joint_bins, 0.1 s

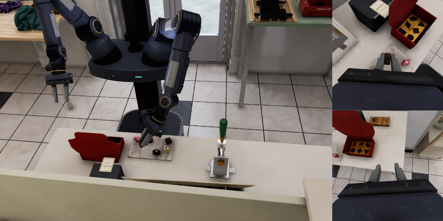R joints 5 19 -11 136 162 15 -14, 437 -242 942, 63 14 -77, 21 -98 -1, 40. L joints 16 52 3 97 52 19 60, 566 162 840, 39 -51 -77, -80 -60 0, 18. Torso joints 548. Base. Camera 1373 472 1835, -70 -17 -69, -16 98 -7

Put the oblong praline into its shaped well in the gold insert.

128 128 128 128 128 128 128 92 140 126 159 141 144 92 125 31 128 128 128 128
